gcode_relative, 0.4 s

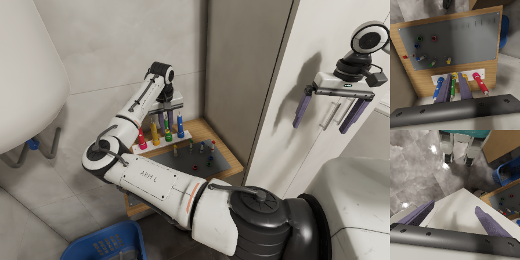R 440 7 270, 0 0 -100, 0 100 0, 128. L 461 538 155, 14 9 -99, -59 81 -1, 20. Base. Camera -83 301 631, 75 16 -64, 21 -98 0

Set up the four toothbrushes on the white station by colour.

T2 G91 G1 X41.0 Y70.1 Z28.0 A0.0 B0.0 C0.0 S12.0
